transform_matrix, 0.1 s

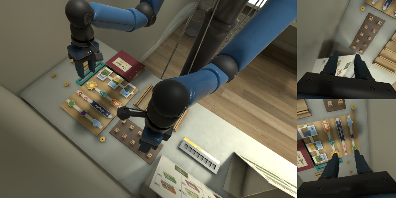R 627 -188 280, 24 2 -97, 97 10 24, 42. L 662 173 303, 24 2 -97, -89 -41 -22, 42. Base. Camera 756 219 788, -38 -26 -89, -69 72 8
right matrix: -0.104 0.965 0.239 0.627 0.995 0.103 0.016 -0.188 -0.009 0.239 -0.971 0.280; gripper: 0.042
left matrix: 0.398 -0.886 0.238 0.662 -0.914 -0.406 0.018 0.173 0.081 -0.224 -0.971 0.303; gripper: 0.042
base: 0.000 0.000 0.000

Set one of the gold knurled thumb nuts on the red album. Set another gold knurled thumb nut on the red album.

right matrix: -0.104 0.966 0.238 0.628 0.995 0.101 0.023 -0.195 -0.002 0.239 -0.971 0.278
left matrix: 0.398 -0.886 0.237 0.663 -0.914 -0.404 0.025 0.166 0.074 -0.227 -0.971 0.303
base: 0.006 -0.039 0.005
